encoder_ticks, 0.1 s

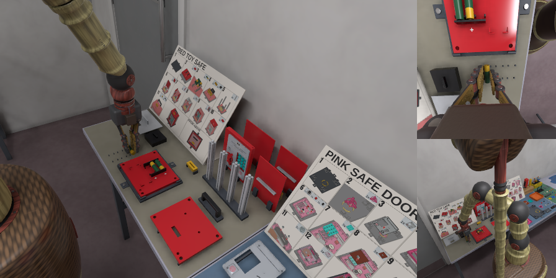R joints -25 7 57 89 -1 28 116, 463 201 823, -1 -1 -100, -100 0 1, 15. Torso joints 233. Base. Camera 207 -564 1514, 48 60 -63, 81 -58 7
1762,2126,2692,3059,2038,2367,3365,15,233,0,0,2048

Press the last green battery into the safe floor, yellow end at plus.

1764,2125,2692,3060,2044,2366,3350,0,233,0,0,2048
